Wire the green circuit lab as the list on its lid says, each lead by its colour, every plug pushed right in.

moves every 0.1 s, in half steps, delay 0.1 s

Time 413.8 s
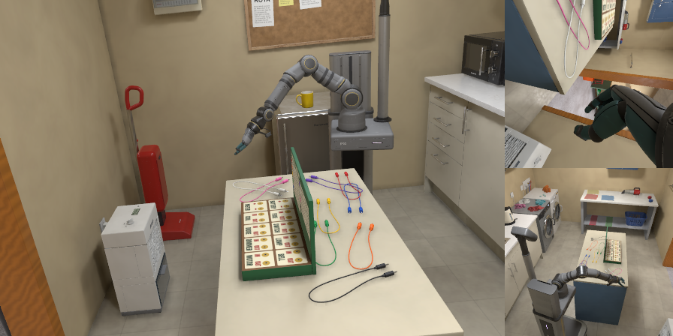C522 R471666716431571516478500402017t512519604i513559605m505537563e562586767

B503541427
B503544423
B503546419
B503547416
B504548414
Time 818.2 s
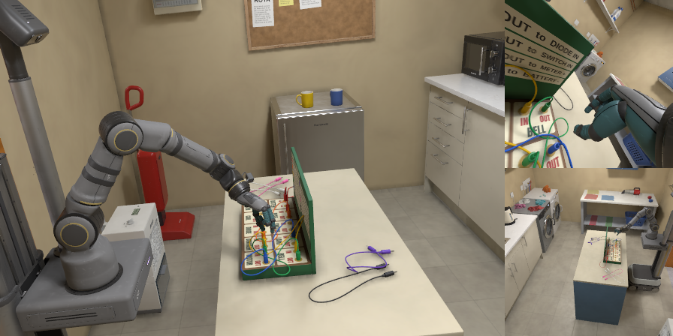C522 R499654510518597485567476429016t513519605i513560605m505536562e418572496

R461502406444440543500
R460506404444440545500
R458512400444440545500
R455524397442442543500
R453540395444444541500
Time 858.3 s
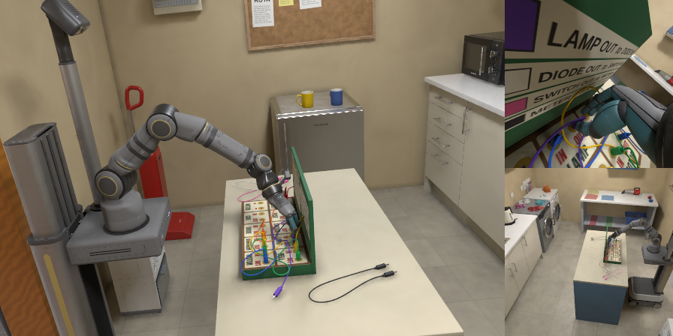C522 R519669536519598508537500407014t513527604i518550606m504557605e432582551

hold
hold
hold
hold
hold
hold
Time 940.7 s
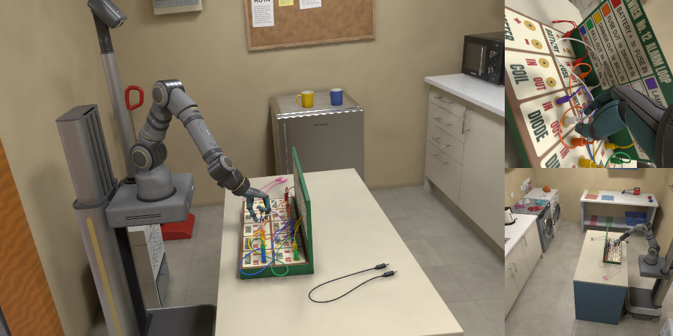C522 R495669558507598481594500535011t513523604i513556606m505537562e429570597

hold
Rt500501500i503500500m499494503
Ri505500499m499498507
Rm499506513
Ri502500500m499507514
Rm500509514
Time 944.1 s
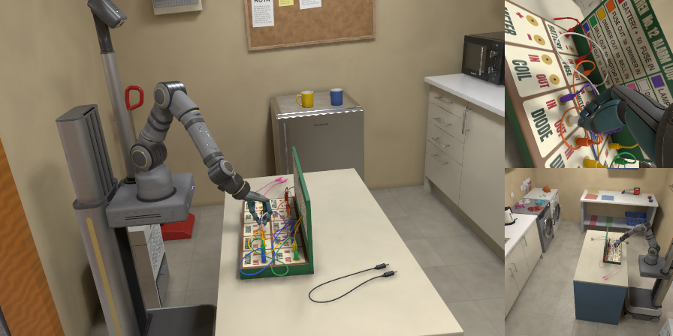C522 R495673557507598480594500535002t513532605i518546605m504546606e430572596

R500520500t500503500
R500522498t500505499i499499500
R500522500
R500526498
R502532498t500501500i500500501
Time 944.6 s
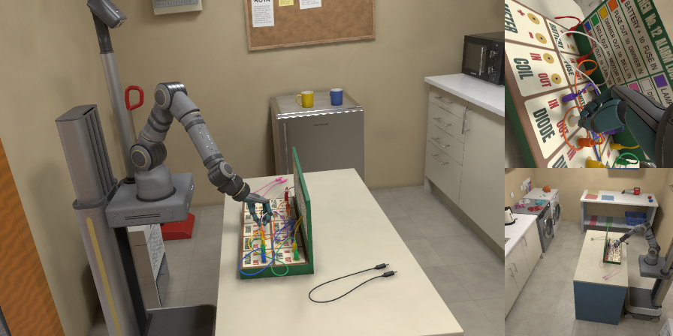C522 R495674558508598480594499535001t512532605i518545605m504546605e431572595

R502534498t501502499i500501501
R505502497500500500500t501504498
R503502496500500502500t503506497i500503501
Rt503509497i500504501
Rt503511497
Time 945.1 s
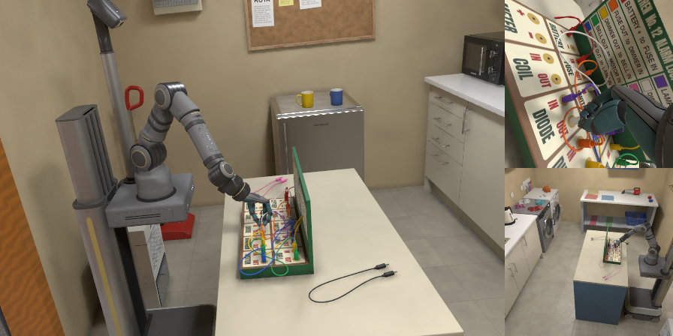C522 R495674558508598480594499535002t512531604i518545605m504546605e431572595

hold
hold
R502504498t500498500i500502500m500503499
Rt499483500i500511500m500513499
Rt499481498i499511500
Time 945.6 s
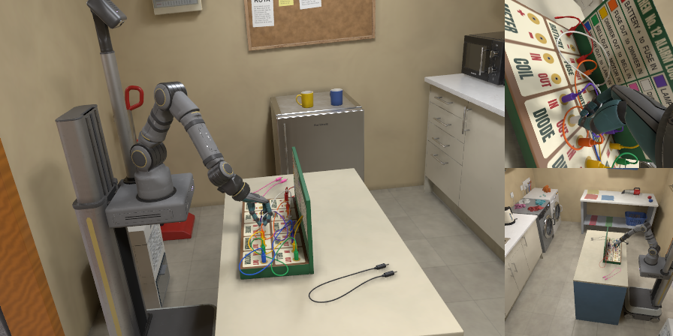C522 R495674558508598480594500535003t512532604i518547605m504548605e431572595

Ri498511499m500511500
Rt499489499i499510500
R500500500t499498501i500505500
Rt500502502i501503501
Rt500504501i501500500
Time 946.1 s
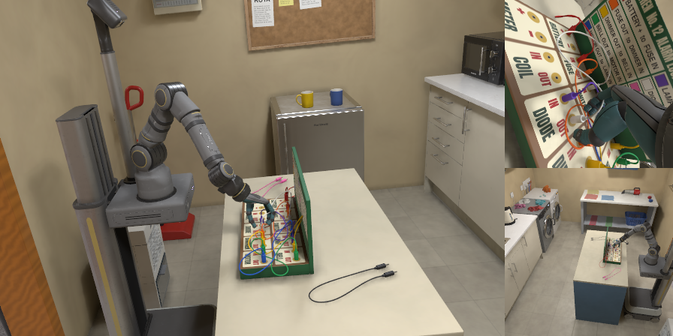C522 R495674557508598480594500535035t511514603i517561605m503561605e431572595

hold
Rt500502500
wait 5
R502502502
hold
hold
R500500500
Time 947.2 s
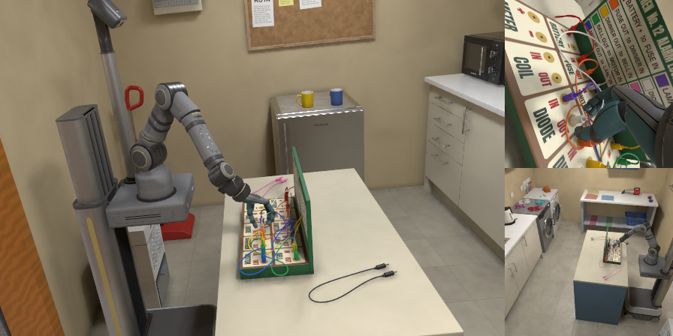C522 R495675558508598480594500535030t511518604i518560605m503561605e431572595

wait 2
Rt501500500i495502500m501477477
R502498500t502512498i496491498m502476458
R502494500t501501500i496501500
R502486500t502510498i500492498m501495476
R500472500500500498500t500495501i499505501
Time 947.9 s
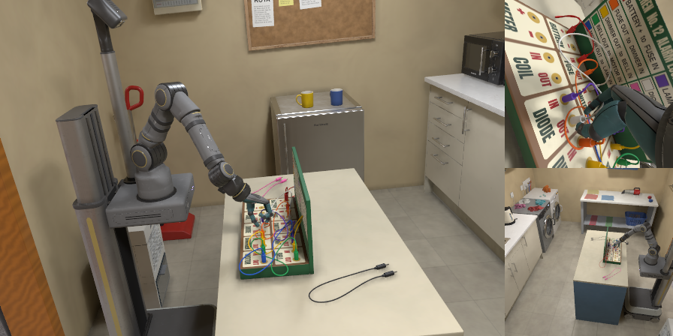C522 R495674558508598480594500535011t513523604i514556604m505538567e431572595

R501456504499500494500t500496501i499505501m500499496
R504432525496494487500i498508502m500499497
R509416554495484481500i498506501
R520416595494468479500i498505501
R528430631491456480500
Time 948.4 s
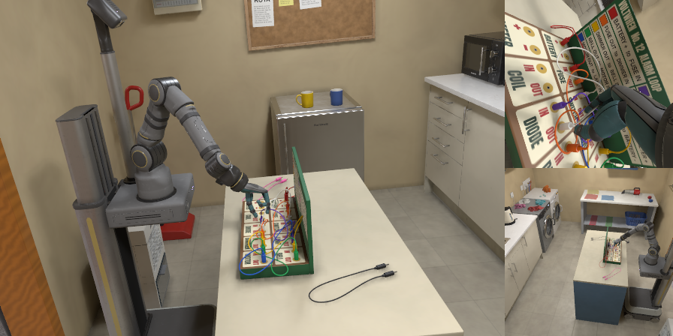C522 R496664561515597479592494539017t512519605i513560606m505536561e426569599

R530458653491446484500i500500499m500500501
R531478662489440484500i501497499
R532496666489436484500m500500502
R532510666489434484500
R532518666489434482500
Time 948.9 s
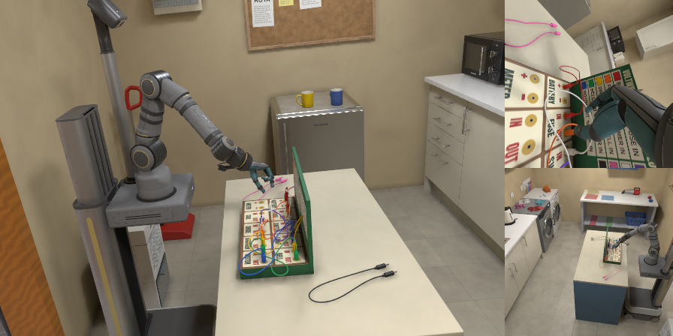C522 R503657591533592481571489570017t512519605i512560605m505536562e418564606

R533524664489432480500
R533524664488428478500
R531524662486424475500
R532524658484418473500
R530524653485414471500
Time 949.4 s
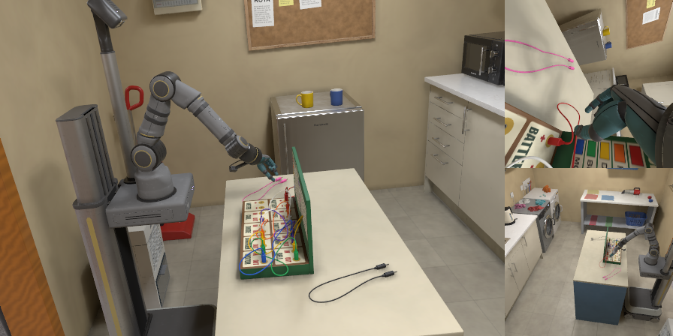C522 R510661623552585493530490595017t512519605i513560605m505536563e425566609

R530526645486410473500
R529530641490408476500
R531540637494408479500
R532550635497408481500
R532560631500412486500
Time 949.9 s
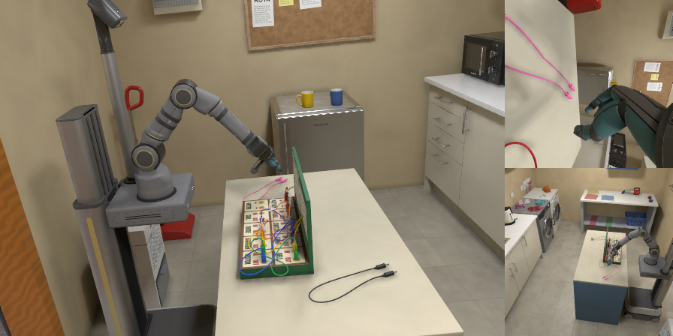C522 R517667652562576522469498595017t512519605i513560605m505536563e439575612

R529566625504422489500
R523558599503442492500
R516542572505462495500
R509524542503478496500
R504512523502488498500
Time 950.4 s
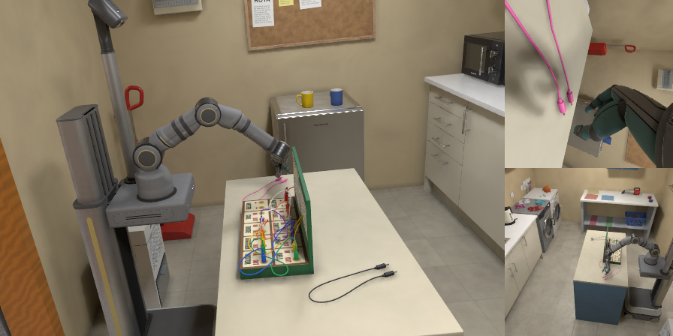C522 R521678674551572548432500573017t512519605i513560605m505536563e455594620

R502506511
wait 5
R500498498
hold
R501496496
hold
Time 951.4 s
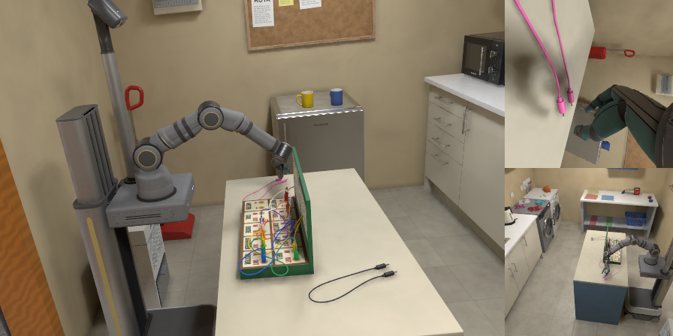C522 R522679676549571550429499570017t512519605i513560605m505536563e457598621

hold
hold
hold
R491532492500504500500
R484562487500508500500
R482574485
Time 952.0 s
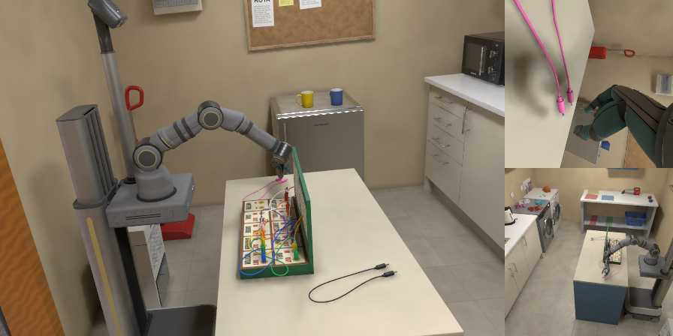C522 R522678676549571550429499570017t512519605i513560605m505536563e457598621

R490562490
R495540493
R498520498
hold
hold
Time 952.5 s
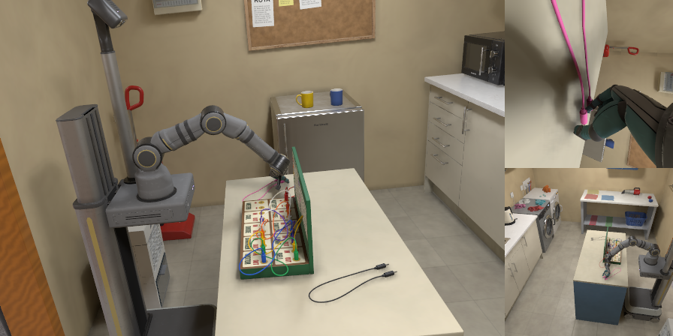C522 R520690674551571549431499573017t512519605i513560605m505536563e459602620

hold
R498500500t501505500i500496500
R498498502
R497498504i500495500
R497500504t501505500i500495500
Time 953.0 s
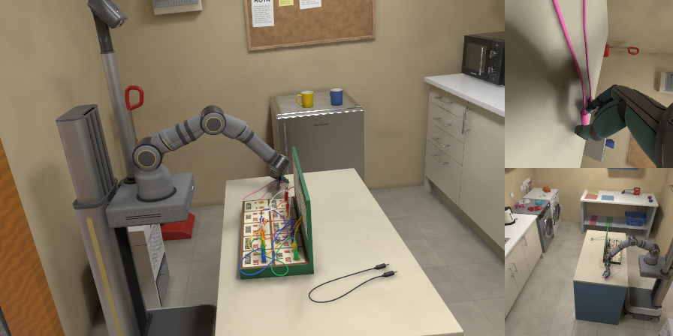C522 R519690674551571549431499573015t511520605i512559605m505536563e459602620

R497500504t501505500i500495500
Ri501495500
Rt501505500i501495500
Rt501505500i501494500
Rt501505500i501494500
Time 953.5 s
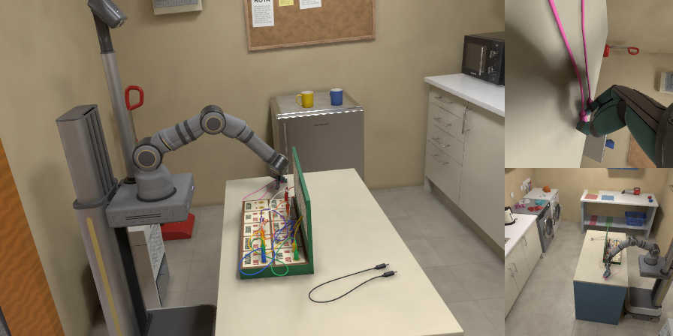C522 R519690674551571549431499573005t512527605i513553606m505536563e459602620

Rt501501500
R500502498t501506498i501492497m500500499
Rt501512495i502487494m500500497
Rt502518493i503483492
Ri503484493m500500497
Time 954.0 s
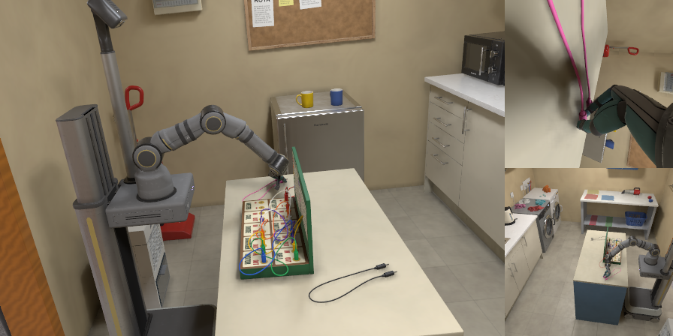C522 R519690675551571549431499573002t512529605i513550606m505536562e459602620

Ri503484494m500500497
Rt502516494
R500498498m500500497
R500484498
R500462498500502502500
R499420494502512513500t502513495i502486495m500500497
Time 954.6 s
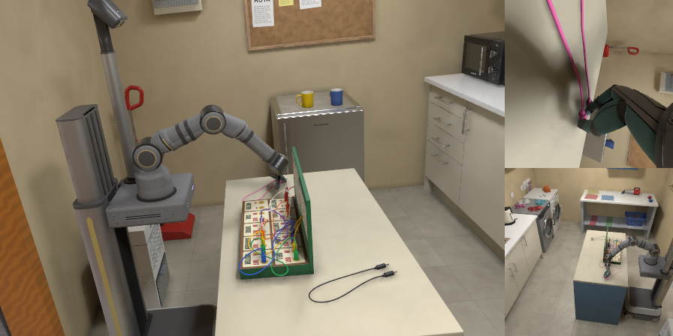C522 R519690674551571549431499573001t512530604i514550605m506537557e459601620

R496382487503522527500t502509497i501491497e464426488
R496352479507534544500t501507498i500493498
R494340475509542556500t501508498i500492497m500501498
R495340469510550563500t502510497i501490496
R494346464509554566500t502512496i502488496
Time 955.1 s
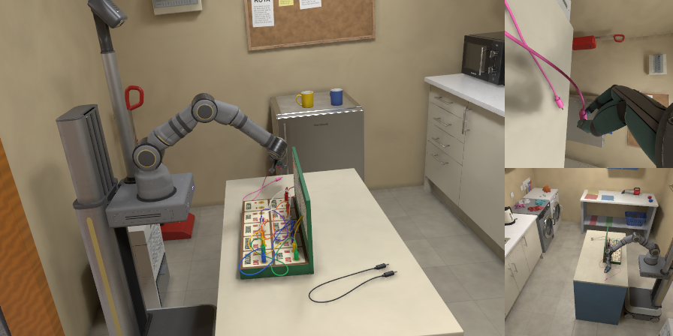C522 R518669672544579543444486582002t512529604i513550606m506537554e452588618

R489362447510556571500t502514495i502487495
R482380426511558575500t502515495i502486495
R474410402511558577500t502516494i503484494
R469438385511560577500i503484494
R465466374511560577500
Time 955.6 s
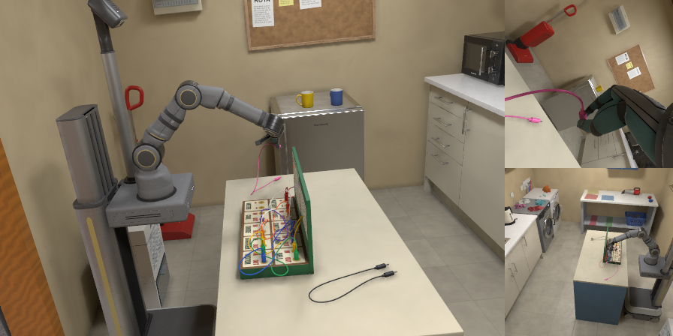C522 R515645663522590537485466593002t513530604i513550605m506538553e441576616

R462486368511560577500t502516494
R461498361511560577500
R459506359511560577500t502514495i501486495
R460528357511560577500t502510497i501490497
R459554363511558577500t501507498i500493498
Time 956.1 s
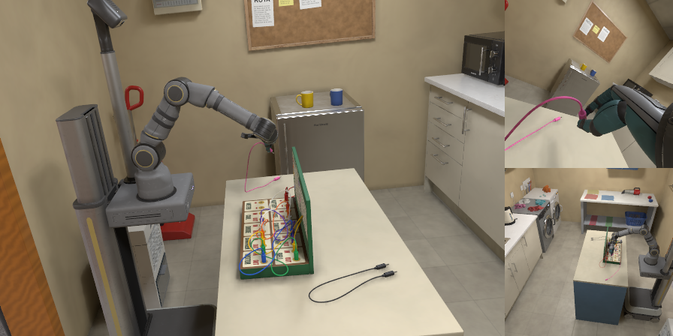C522 R506640636488590543545466583001t513530604i514550605m506538553e435572609

R464592378510556573500
R471622400509550566500
R478636429507542554500m500500501
R484630453503530539500
R491596472502520525500t501509497i501490496
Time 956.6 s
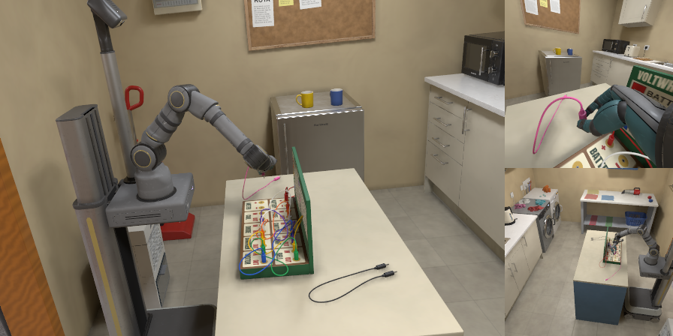C522 R499653615468576556580489560002t513529604i513550606m506538553e441578602

R496560487t501511497i502489496
R499530496t501512496i502487495m500500499
Rt501508498i501493498
hold
hold
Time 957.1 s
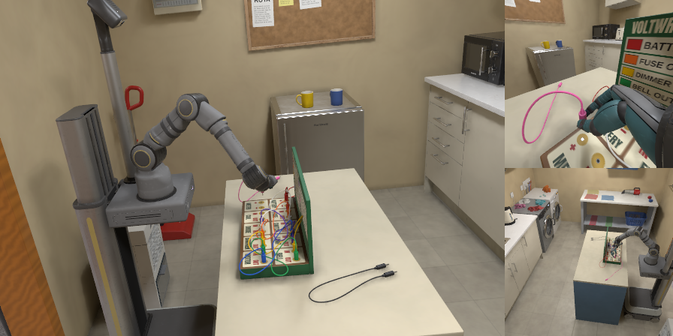C522 R497669611464570561587500550002t513529604i513550605m506538553e447584600

R500500500m500500501
hold
hold
hold
R495510495
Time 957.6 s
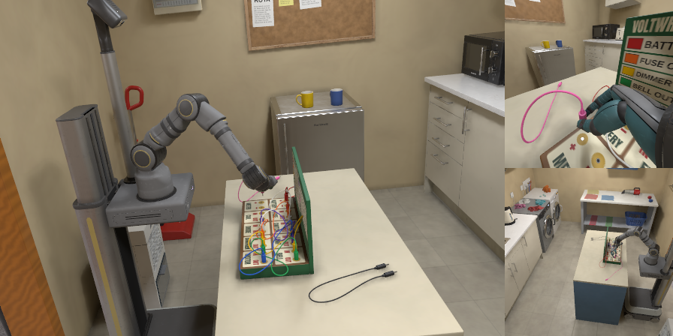C522 R497669611464571561587500550002t513529605i513550606m506538553e447584600

R491518492500500502500
R487526492501500504500
R489526494
R492522497
R496516497
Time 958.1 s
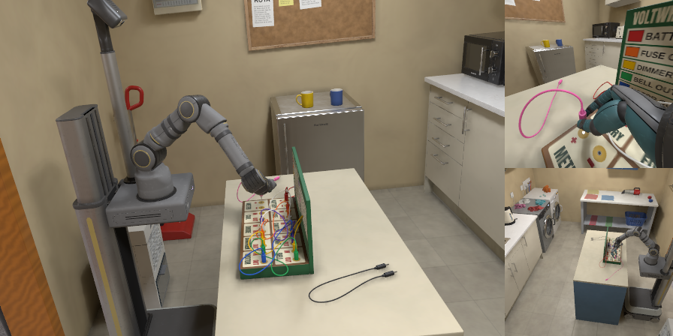C522 R496672610463570561587501550002t513529605i513550606m506538553e448585599

R500512498
R500512500
R500510500
R500510500
hold
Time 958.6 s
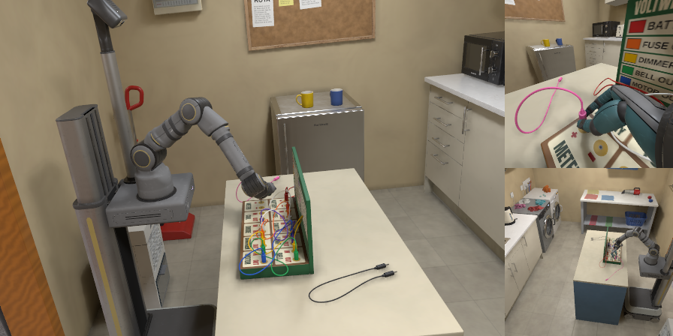C522 R495675610463570562587502550002t513529605i513550606m506538553e449587598

hold
hold
hold
R500504500
R500506500
R500510500
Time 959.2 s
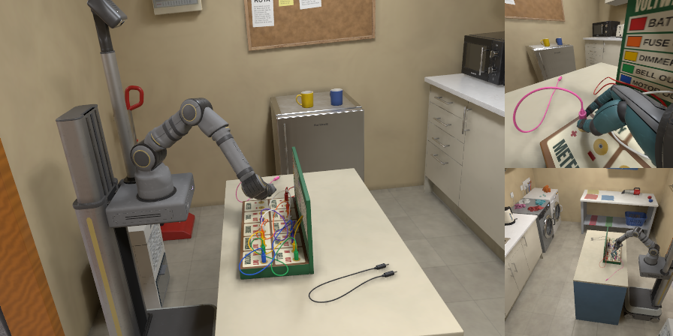C522 R496676610463570562587502550002t513529605i513550606m506538553e449588598

R500512498t500509497i502490497
R500516498t500510496i502488496
R498518498t499512495i502487495m500500499
R498518500t500513495i502485494
R498520500t500515495i503484494
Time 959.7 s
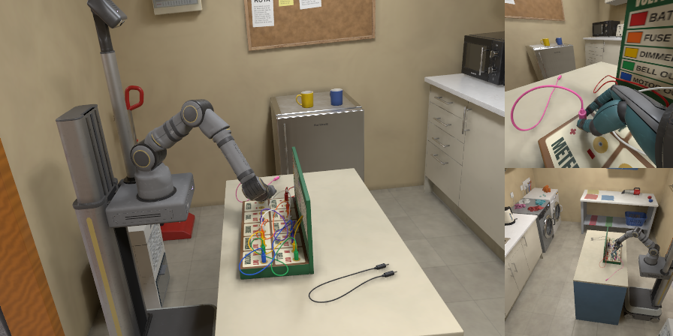C522 R496678610463569562587501550002t513530604i513550605m506538553e450589597

R498522500t500516494
R498522500
R498520500
R498516500
hold
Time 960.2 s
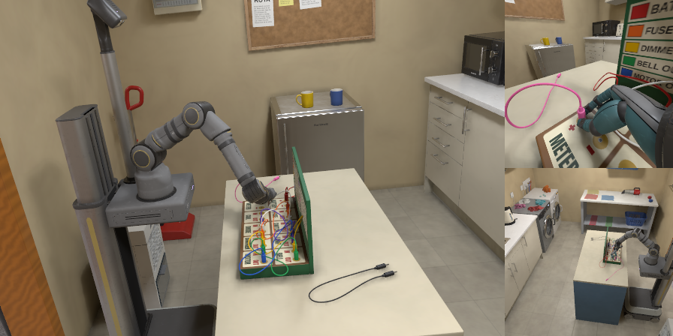C522 R496680609463569562587501550001t514530604i516550606m506538552e451591597

hold
R498512502
hold
hold
hold
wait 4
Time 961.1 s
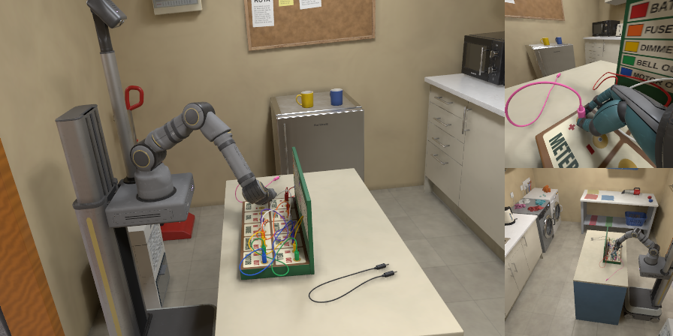C522 R496680609463569562587501550000t515531604i517550606m506538552e451591597

hold
hold
hold
hold
hold
hold
hold
R497512506
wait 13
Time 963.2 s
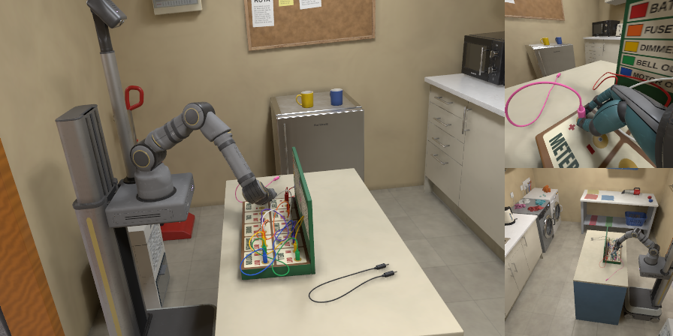C522 R496680609463569562587501550000t515531604i517550606m506538552e451591597

hold
hold
hold
hold
hold
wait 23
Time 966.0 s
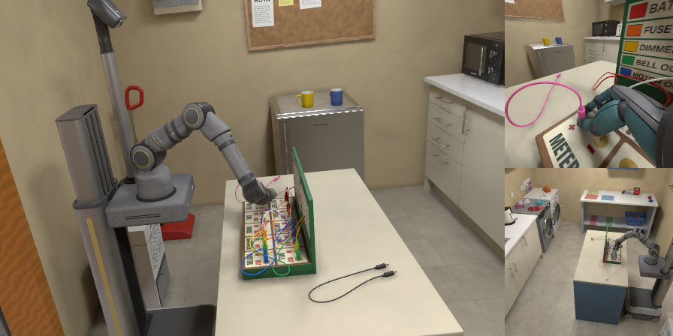C522 R496680609463569562587501550000t515531604i517550606m506538552e451591597

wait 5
R497504504t500512496i500486494
R498496502502500500500t500505499i499495499
R498490500t500499500i500501500
R498484500t500499500i500501500
R500474500t501498500i501501500
R500456502500498498500t501498500i500502500
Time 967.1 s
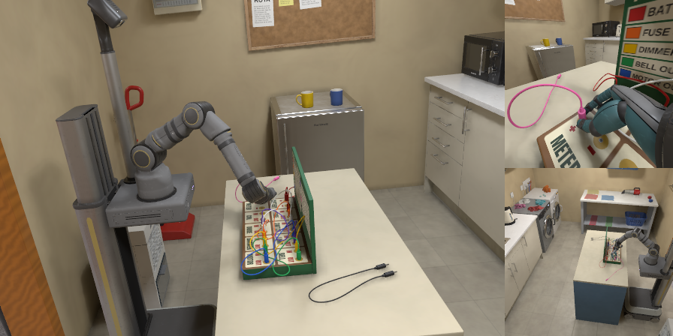C522 R496679609463569562587501550004t514529604i516552606m506538552e451590597

R503426509500492490500t500495500i500505500m500500501
R506396521498482477500t499491500i498508499m500499505
R511376544497468461500i498506499m500500506
R513370565497456447500i497503499m500500506
R515380580497446437500t499498500m500500505
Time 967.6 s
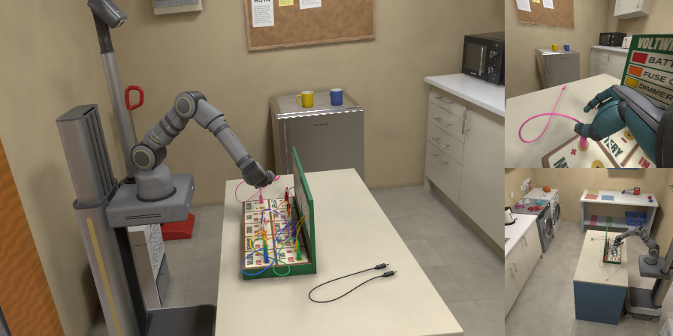C522 R497663613466574558581491559015t514521604i515559605m506537557e445582600

R517396590497442433500t499499500i498500500m500499504
R520420597498442431500
R521440603498442429500
R521462605498442429500
R522476607498442429500
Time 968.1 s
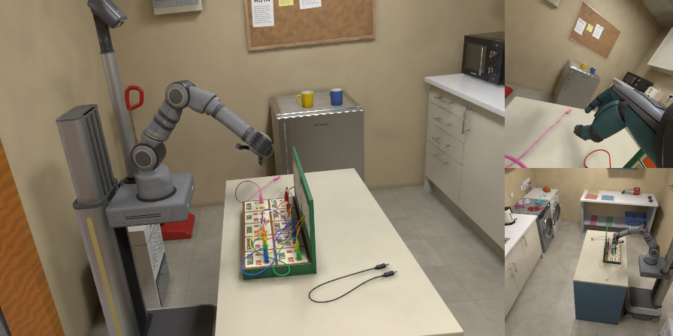C522 R500646628481587546547466582016t513519604i513560605m506536562e438574606

R520486609498442429500e505504519
R520492607498442429500
R520496607496442428500
R522498607496442428500
R524508610496444428500
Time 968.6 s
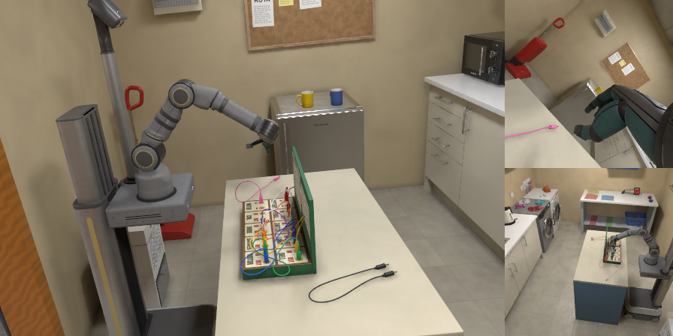C522 R506643651510590542488459591016t513519604i513560605m506536562e438574611

R522520609498444429500
R522544607498444429500
R521566603498442431500
R520588597497446433500
R518600586498450439500
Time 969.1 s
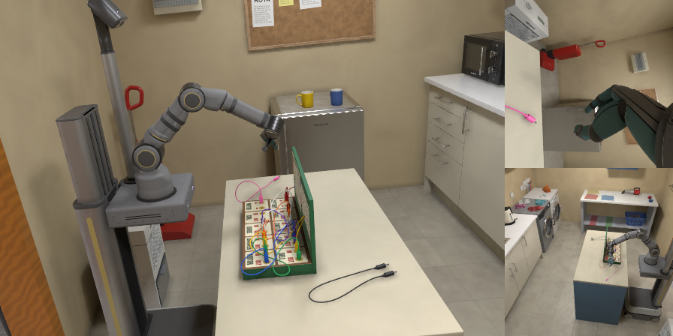C522 R511650672534581548440479577016t513519604i513560605m506536562e444579617

R513588565498464453500
R509566544499476469500
R504540525499486482500
R502522513
hold
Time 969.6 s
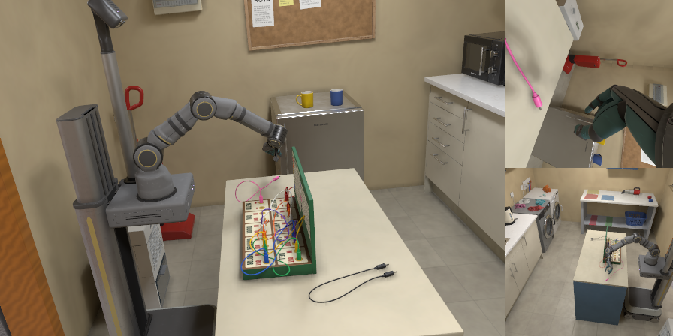C522 R514664683543571556422498562016t513519604i513560605m506536562e451589622

hold
R500500500
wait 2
R498516498
R496536497500502500500
R491574494500506500500
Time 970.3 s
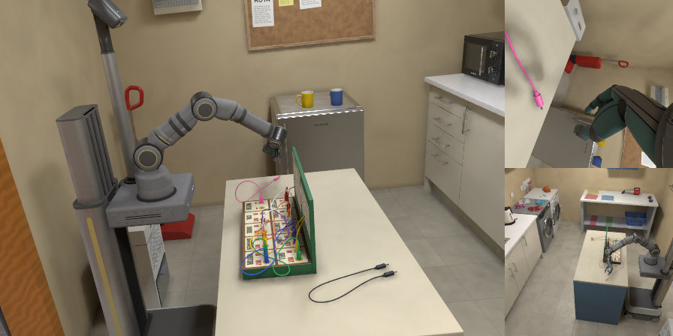C522 R514665684543571556421499562016t513519604i513560605m506536562e452590623

R487604494500510500500
R485620493500510500500
R487616494
R491588494
R495556495
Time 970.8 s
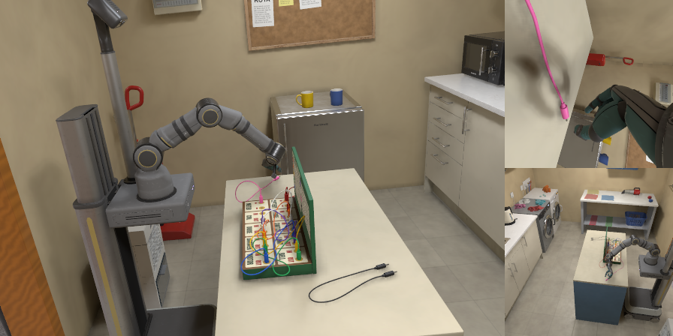C522 R512681683545571554424499565016t513519604i513560605m506536562e456597623

hold
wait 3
R500500500t501499501
Rt501502500i500498500
Rt501504500i500495500
R500498500t501505500
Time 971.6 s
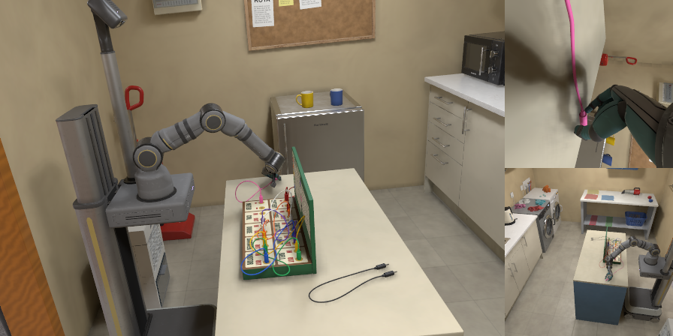C522 R511690683546571554425499566016t512519604i513559605m506536562e458601623

Ri500495500
R500500500t501504500i501495500
Rt500504500i500495500
Rt500504500i500495500
Rt500504500i500495500
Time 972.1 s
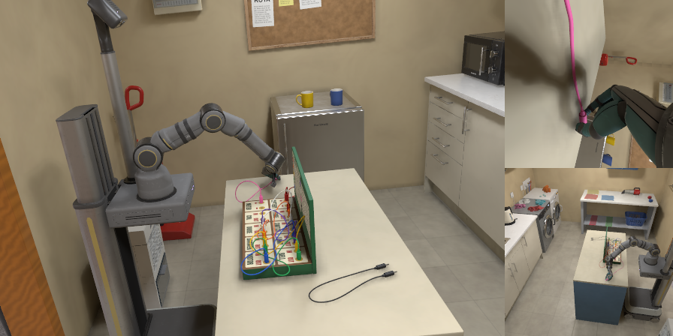C522 R511690683546571554425499566008t512524604i513553605m506536562e458601623

Rt501504500i501494500
Rt501505500i501493500
Rt501502499i501495498
Rt501508497i502490496m500500499
Rt502514495i503484493m500500497
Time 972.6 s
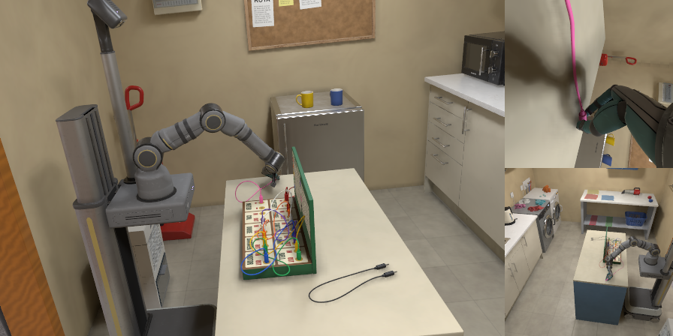C522 R511690683546571554425499566003t512528605i513550607m506536562e458601623

Rt502517494i503483493
Rm500500497
Rm500500497
hold
R501498496m500500497
R501484496498500498500
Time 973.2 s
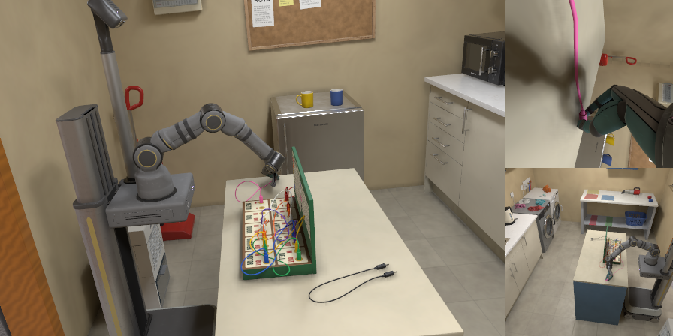C522 R511690683546571554425499566001t513529604i513549606m506536557e458601623

R501462494501502496500e490472488
R500422488508516499500t501511497i502488496m500500498e474442471
R500388476517532507500t500506498i501492497
R501360462528550515500m500501498
R501346449535562520500
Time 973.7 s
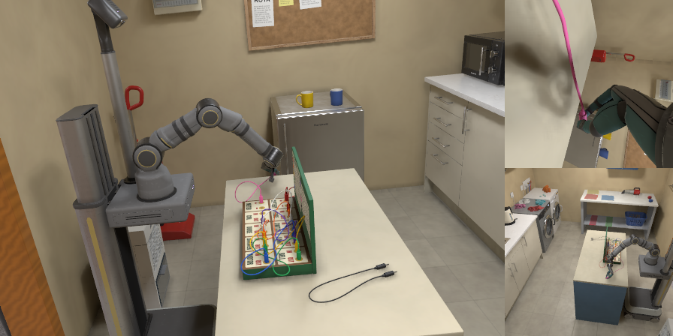C522 R512683682549569553427499568002t513528604i513549606m506536555e455594620

R500344441541570523500t501510497i502491497
R501348435545576524500t502512497i502490497
R501366425547580524500t502513496i502488496
R503386413547582524500t502514495i502486494
R503416399544582526500t501515495i502484494
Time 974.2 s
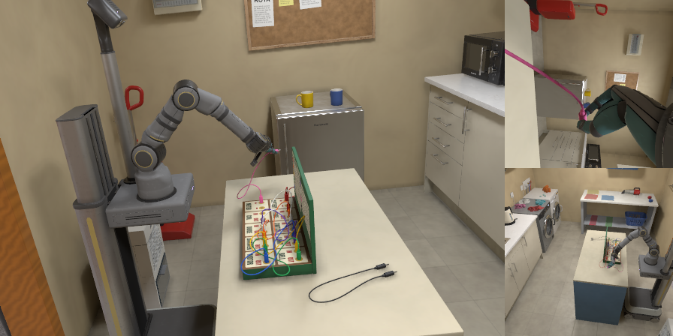C522 R512654672561565545464472589002t512528604i514549606m506537553e438574611

R504442391544580526500t502516494i503483493
R507466386546580528500
R508482384548580529500i503484493
R509492380548580527500
R507496379548580527500
